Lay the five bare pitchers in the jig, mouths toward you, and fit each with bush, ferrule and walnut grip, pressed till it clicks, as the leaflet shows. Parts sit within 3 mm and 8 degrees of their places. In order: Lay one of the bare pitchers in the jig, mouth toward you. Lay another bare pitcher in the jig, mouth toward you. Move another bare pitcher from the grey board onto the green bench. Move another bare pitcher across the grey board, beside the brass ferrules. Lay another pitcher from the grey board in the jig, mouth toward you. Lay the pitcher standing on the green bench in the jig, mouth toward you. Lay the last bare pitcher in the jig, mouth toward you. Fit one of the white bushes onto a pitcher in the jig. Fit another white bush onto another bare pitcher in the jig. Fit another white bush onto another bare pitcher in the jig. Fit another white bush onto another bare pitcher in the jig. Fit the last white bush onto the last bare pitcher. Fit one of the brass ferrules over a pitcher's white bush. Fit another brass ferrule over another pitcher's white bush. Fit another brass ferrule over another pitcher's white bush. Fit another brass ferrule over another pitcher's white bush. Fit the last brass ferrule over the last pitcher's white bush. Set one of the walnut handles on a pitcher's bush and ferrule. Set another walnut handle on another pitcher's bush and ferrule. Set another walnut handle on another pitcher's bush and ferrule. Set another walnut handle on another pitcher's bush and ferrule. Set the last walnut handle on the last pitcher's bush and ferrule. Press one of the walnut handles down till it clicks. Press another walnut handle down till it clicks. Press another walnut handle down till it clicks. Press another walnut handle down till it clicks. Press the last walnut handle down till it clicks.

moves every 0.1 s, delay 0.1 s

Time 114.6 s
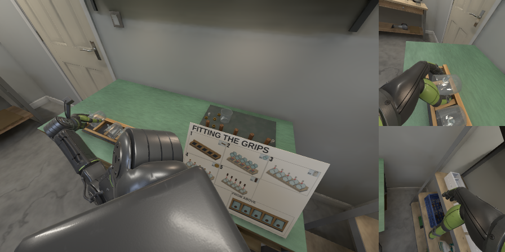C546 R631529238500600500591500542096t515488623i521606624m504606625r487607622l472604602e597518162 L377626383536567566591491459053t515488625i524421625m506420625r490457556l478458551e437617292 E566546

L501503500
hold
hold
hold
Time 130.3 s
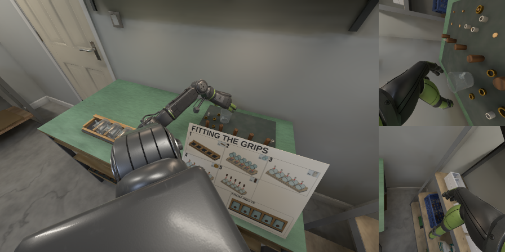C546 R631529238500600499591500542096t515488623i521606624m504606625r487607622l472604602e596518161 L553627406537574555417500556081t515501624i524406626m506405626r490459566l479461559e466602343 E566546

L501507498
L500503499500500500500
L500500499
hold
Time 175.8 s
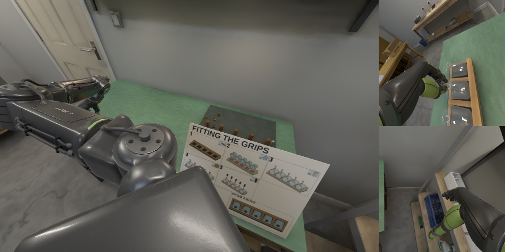C546 R631529238500600500591500542096t515488623i521606624m504606625r487607622l472604602e597519161 L378622383493600500600507506003t515462624i524444626m506445625r490457556l478458551e410550312 E566546

hold
hold
L501501499
L500503499
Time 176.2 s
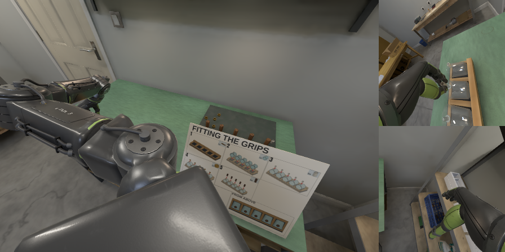C546 R631529238500600500591500542096t515488623i521606624m504606625r487607622l472604602e597519161 L378623383493600500600507506003t515463624i524444626m506445625r490457556l478458551e410550312 E566546

L500503499
L500502498
L500501498
L500501498
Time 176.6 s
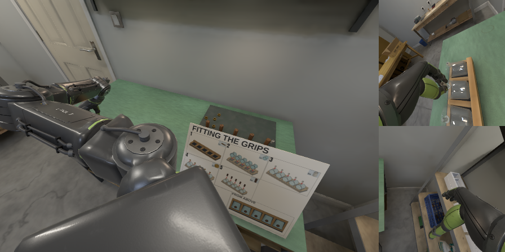C546 R631529238500600500591500542096t515488623i521606624m504606625r487607622l472604602e597519161 L378624382493600500600506506003t515463624i524444626m506445625r490457556l478458551e410550312 E566546

L500501498
L500502499
L501502500
L501503500
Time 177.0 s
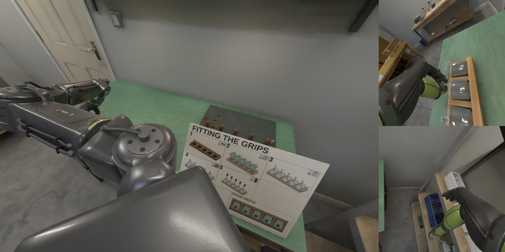C546 R631529238500600500591500542096t515488623i521606624m504606625r487607622l472604602e597519161 L378626382493600500600506506003t515463624i524444626m506445625r490457556l478458551e410551312 E566546

L502503500
L502503500
L502503500
L502504500
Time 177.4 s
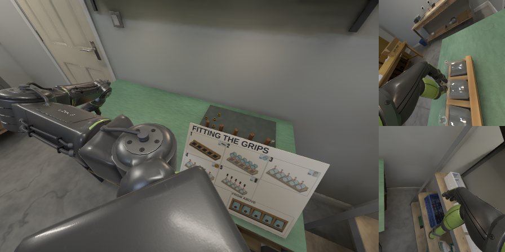C546 R631529238500600500591500542096t515488623i521606624m504606625r487607622l472604602e597519161 L378628382493600500600507506003t515463624i524444626m506445625r490457556l478458551e411552312 E566546

L502503499t500491498i499508497m501502500
L501502499
L501501499
L501501499t502491497i498506497m500504498
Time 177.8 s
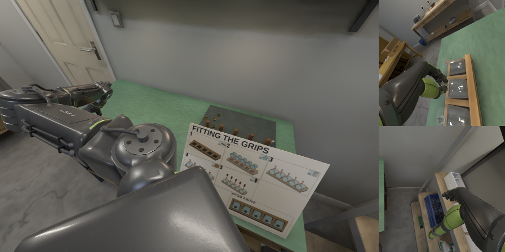C546 R631529238500600500591500542096t515488623i521606624m504606625r487607622l472604602e597519161 L378629382494600500600506506003t514463625i525445626m507444626r490457556l478458551e411553313 E566546

hold
hold
hold
Lt502492498m499503499
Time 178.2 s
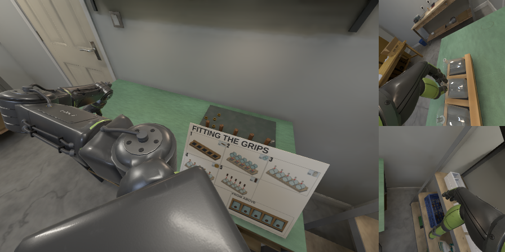C546 R631529238500600500591500542096t515488623i521606624m504606625r487607622l472604602e597519161 L378629382493600500600506506003t514463625i524445625m506445626r490457556l478458551e411553313 E566546

Lt501496499i499503499m500501499
Lt500501500i500499500m500499500
Lt500502500i500497500m501497500
Lt500504500i500496500m500496500
Lt501510500i501490500m500489500r500501502l500501501
Lt501508500i499490500m499488500r500502506l501502505
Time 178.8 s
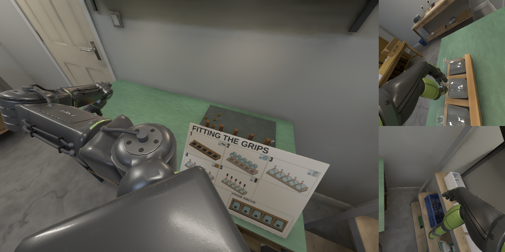C546 R631529238500600500591500542096t515488623i521606624m504606625r487607622l472604602e597519161 L378630382494600500600506506010t514466625i525441625m507441625r490457556l478458551e411553313 E566546

Li499494500m500493500r500501504l500501504
Lt500501500m500499500r501503504l501501503
Lr500502504l501502503
Li500501500
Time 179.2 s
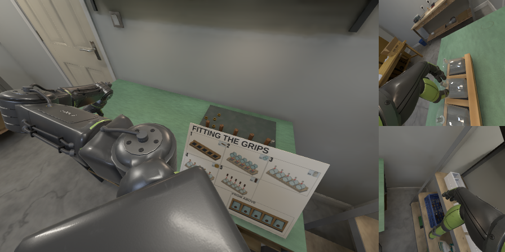C546 R631529238500600500591500542096t515488623i521606624m504606625r487607622l472604602e597519161 L378630382494600500600506506025t515473625i524433625m507432625r490460562l478460555e411553313 E566546

Lm500501500r500500502l501501502
Lr500500502l500500501
Lr500499502l500499501
hold
Ll500499501
L501492499
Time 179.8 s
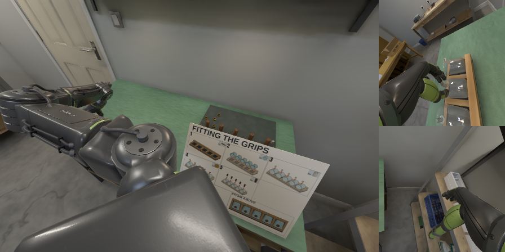C546 R631529238500600500591500542096t515488623i521606624m504606625r487607622l472604602e597519161 L378630382493600500600506506024t515473625i524434625m506434625r490460566l478461559e411553313 E566546

L501482500
L511476502500501497500
L526476505500504492500
L539481508501507487500
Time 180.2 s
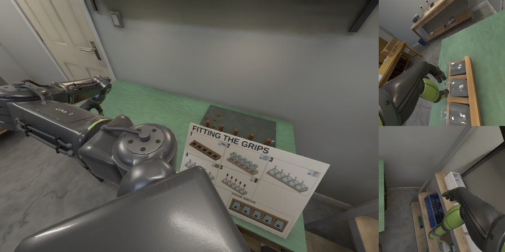C546 R632529238500600500591500542096t515488623i521606624m504606625r487607622l472604602e597519161 L384621384499600501600501503024t515473625i524434625m506434625r490460566l478461559e410549311 E566546

L549486511501509483500
L555489512501510482500
L556490512501510482500
L557491510502510483500
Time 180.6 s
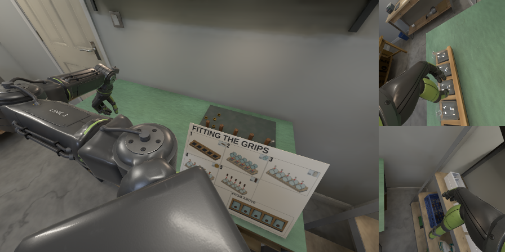C546 R631529238500600500591500542096t515488623i521606624m504606625r487607622l472604602e597519161 L407616389525597501596475489024t515473625i524434625m506434625r490460566l478461559e410549311 E566546

L557491508503510484500
L557491505504511485500e500512501
L558493503505511486500e499514500
L558494501506510487500e500515500
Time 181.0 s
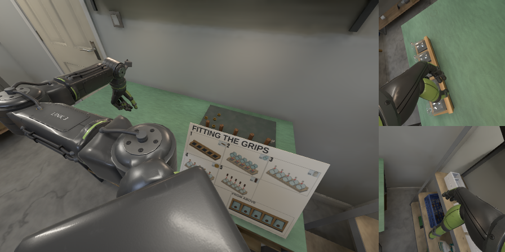C546 R631529238500600500591500542096t515488623i521606624m504606625r487607622l472604602e597518161 L434613392546589500585456472024t515473625i524434625m506434625r490460566l478461559e410553311 E566546

L558494500507510488500
L558495498507510489500
L558495497507511491500
L558496496508511492500e504511508
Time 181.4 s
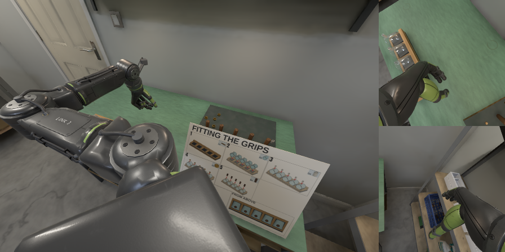C546 R631529238500600500591500542096t515488623i521606624m504606625r487607622l472604602e597518161 L460611392560580501572447454024t515473625i524434625m506434625r490460566l478461559e411558313 E566546

L559497494509511494500e506512511
L559498493510511495500e507509513
L559498494510511496500e510507518
L558499494510511497500
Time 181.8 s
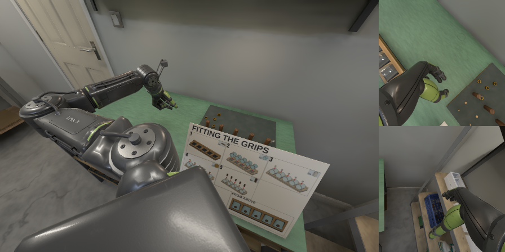C546 R631529238500600500591500542096t515488623i521606624m504606625r487607622l472604602e597518161 L486611390566575501558450436024t515473625i524434625m507434625r490460566l478461559e414562319 E566546

L559499494510511498500
L560500494510511500500
L560501495510512502500e528497537
L560501495510513503500e533497538
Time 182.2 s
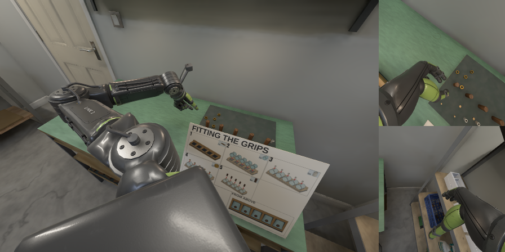C546 R631529238500600500591500542096t515488623i521606624m504606625r487607622l472604602e596518161 L513611388566575500545461420024t515473625i524434625m507434625r490460566l478461559e424561334 E566546

L560501495511513504500e538495538
L560502494511513505500
L559503493510514506500
L559504491509515508500
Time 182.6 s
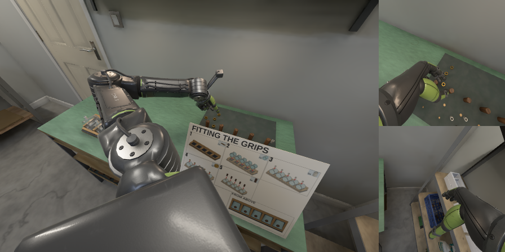C546 R631529238500600499591500542096t515488623i521606624m504606625r487607622l472604602e596518161 L539613385560580499529477407024t515473625i524434625m507434625r490460566l478461559e443558350 E566546

L559504491510515509500
L558505489510515510500
L558505488509516511500
L559505485508517512500e568490509
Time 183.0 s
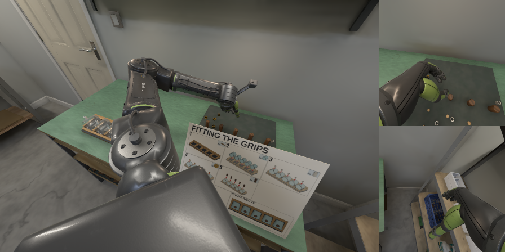C546 R631529238500600499591500542096t515488623i521606624m504606625r487607622l472604602e596518161 L564617382546589498507494400024t515473625i524434625m507434625r490460566l478461559e470554360 E566546

L558506483507517513500
L557506480507517514500
L556509477506518516500
L554509476505518516500
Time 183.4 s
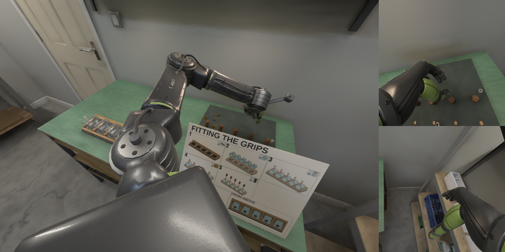C546 R631529238500600499591500542096t515488623i521606624m504606625r487607622l472604602e596518161 L589621374524597497480502402024t515473625i524434625m507434625r490460566l478461559e500551360 E566546

L550508477504517515500e562498479
L542515480504515513500e556502476
L534523484503512510500
L521529490502507506500
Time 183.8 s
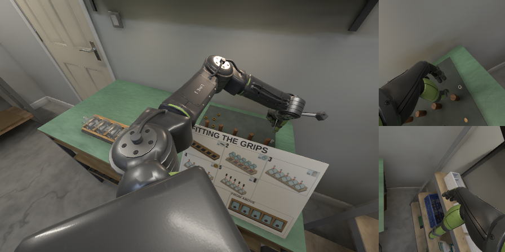C546 R631529237500600499591501542096t515488623i521606624m504606625r487607622l472604602e595518161 L608629366502600499458500409024t515473625i524434625m507434625r490460566l478461559e524552350 E566546

L510530495502503502500
L502526499501501501500
L499517500
L499508500500500499500
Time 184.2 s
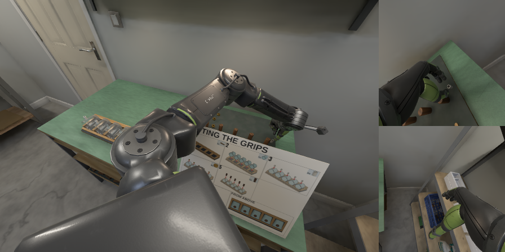C546 R631529237500600500591500542096t515488623i521606624m504606625r487607622l472604602e595518161 L611640364499600500456500410024t515473625i524434625m507434625r490460566l478461559e529559346 E566546

L499504499
hold
hold
hold
hold
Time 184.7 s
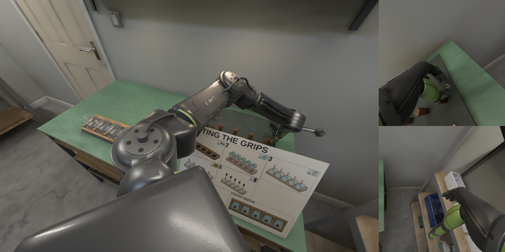C546 R631529237500600500591500542096t515488623i521606624m504606625r487607622l472604602e595518161 L611641364500600500455500410024t515473625i524434625m507434625r490460566l478461559e529560346 E566546

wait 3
L498499500
L497499500
hold
hold
L499505501
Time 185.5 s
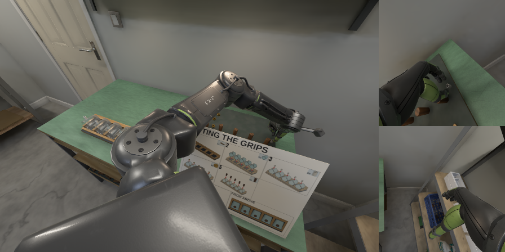C546 R631529237500600500591500542096t515488623i521606624m504606625r487607622l472604602e595518161 L610641364500600500455500410024t515473625i524434625m507434625r490460566l478461559e529560347 E566546

L499511501
L499513501
L499511501e506505495
L499510499
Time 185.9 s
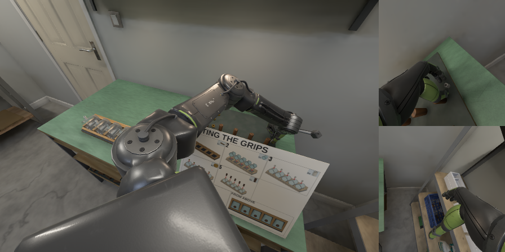C546 R631529237500600500591500542096t515488623i521606624m504606625r487607622l472604602e595518161 L610646365500600500455500410024t515473625i524434625m507434625r490460566l478461559e530562345 E566546

L499507499
L498504499
L499500500
hold
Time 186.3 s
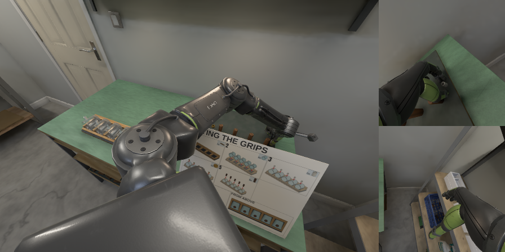C546 R631529237500600500591500542096t515488623i521606624m504606625r487607622l472604602e595518161 L610650365500600500455500410024t515473625i524434625m507434625r490460566l478461559e531564345 E566546

Lt500494500i500505500m500505500
hold
Lt500494500i500505500m500505500
Lt500494500i500505500m500505500
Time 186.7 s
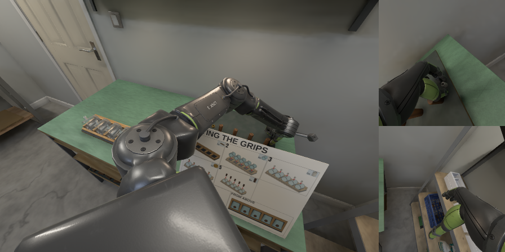C546 R631529237500600500591500542096t515488623i521606624m504606625r487607622l472604602e595518161 L610650365500600500455500410014t515467625i524439625m506438625r490460566l478461559e531564345 E566546

Lt500495500i500505500m500505500
Lt500495500i500506500m500506500
Lt500499500i500501500m500506500
Lm500506499
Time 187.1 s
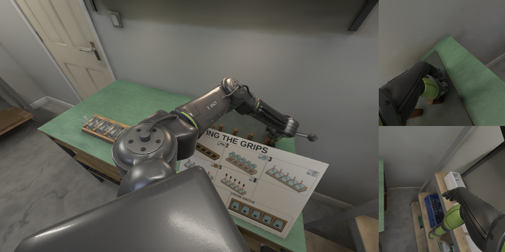C546 R631529237500600500591500542096t515488623i521606624m504606625r487607622l472604602e595518161 L610650365500600500455500410006t515464625i525443626m507445626r490460566l478461559e531564345 E566546

Lt501494498i499504499m500501499
Lt501488496i499507498m499502498r500500498l501500499
Lt501486496i498508498m499502498r500500497l501500497
Lm500504498r500500497
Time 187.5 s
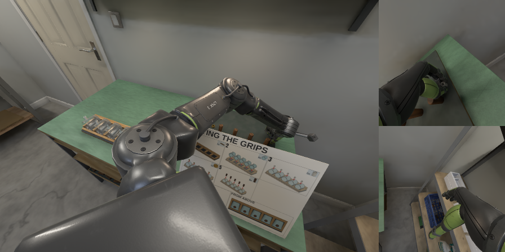C546 R631529237500600500591500542096t515488623i521606624m504606625r487607622l472604602e595518161 L610650365500600500455500410002t514462624i525443626m506446625r490460565l479461558e531564345 E566546

Lt502489497i498508497r500500497l501500497
Li498509496r500500497
Lr500500497l500499498
L499497499i498508497r500500497l500500498
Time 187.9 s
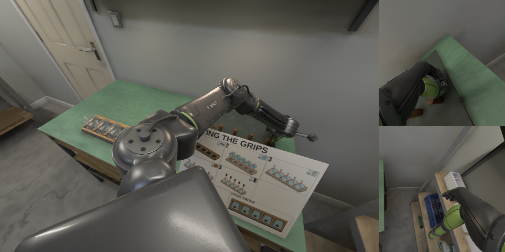C546 R631529237500600500591500542096t515488623i521606624m504606625r487607622l472604602e595518161 L610650365500600500455500410002t514462625i525443626m507446625r490460561l479461555e531564345 E566546

L499488499t503490497i498507498l500500498
L499476500m499502499r500499497l500499498
L499461500t502491497
L497450499i498508497l500499499
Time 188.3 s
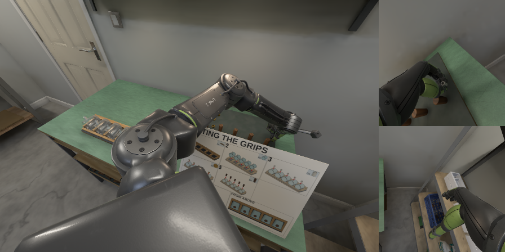C546 R631529237500600500591500542096t515488623i521606624m504606625r487607622l472604602e595518161 L610640365500600500456500410002t514461625i524442626m506446625r490459558l479459552e528559347 E566546

L488445500499497498500i498509497m500502499r500499499l500499499e481469512
L475448502497492495500e470471517
L457464504494487491500e455481522
L442482506492482488500i498508497r499499499
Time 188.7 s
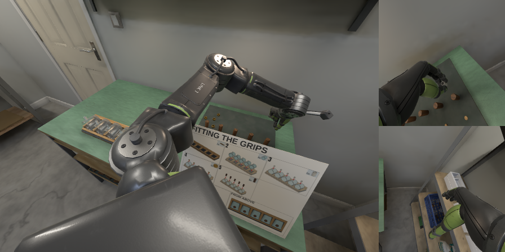C546 R631529237500600500591501542096t515488623i521606624m504606625r487607622l472604602e595518161 L600619366509600496466500406002t514462624i524443626m506446625r490458557l478459551e514547355 E566546

L435491507491480487500
L435494507491479487500
L435496507491479487500
L435496506491479488500
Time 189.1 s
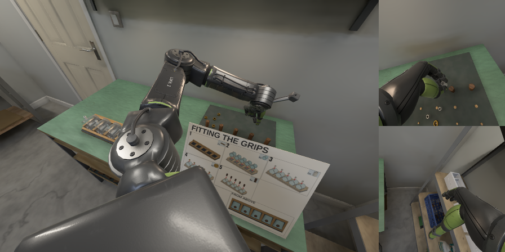C546 R631529237500600500591500542096t515488623i521606624m504606625r487607622l472604602e596518161 L573616369531595490495491400002t514462624i524443626m506446625r490458556l478458551e484550361 E566546

L435496505491480490500
L436496504490480491500
L435497504489480494500
L435497503488481496500
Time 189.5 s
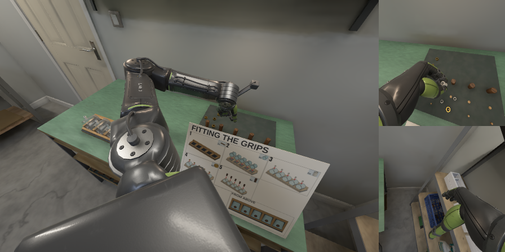C546 R631529238500600500591500542096t515488623i521606624m504606625r487607622l472604602e596518161 L546614371547588489524476406002t514462624i524443626m506446625r490458556l478458551e454555356 E566546

L436497503487482497500e443515469
L437497503487482498500e448519465
L437497503487482498500
L437497503488481499500
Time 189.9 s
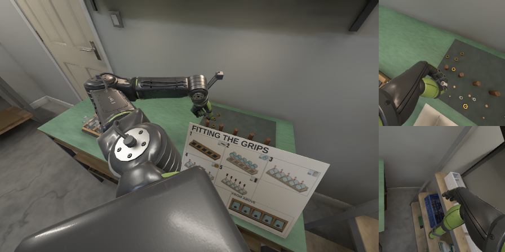C546 R631529238500600500591500542096t515488623i521606624m504606625r487607622l472604602e596518161 L519613372554583487546458422002t514462624i524443626m506446625r490458556l478458551e430563340 E566546

L437497502488481501500
L437497501489482503500e473507465
L438498501489482505500e477506468
L439498501489481506500e484502474
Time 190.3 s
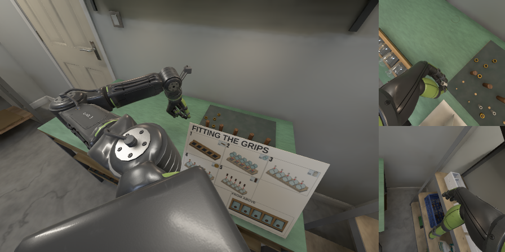C546 R631529238500600500591500542096t515488623i521606624m504606625r487607622l472604602e596518161 L491611374555583489567448447002t514462624i524443626m506446625r490458556l478458551e418566324 E566546

L439498502490481507500e486496477
L439498502490481508500t504491497m500501500r500499499e488489481
L439499501490481509500e489477484
L439498501491481509500e491474486
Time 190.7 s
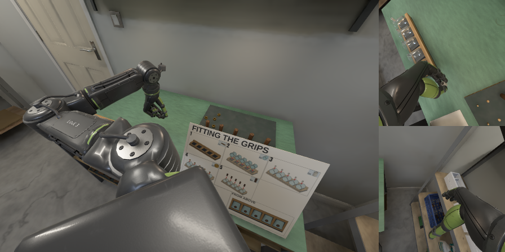C546 R631529238500600500591500542096t515488623i521606624m504606625r487607622l472604602e597518161 L464611374549587491584450477002t515462624i524443626m506446625r490457556l478458551e412561315 E566546

L439498500492480510500e493471489
L440499499494480512500e496474491
L441500499496479514500e499471495
L441500499497478516500e501472498
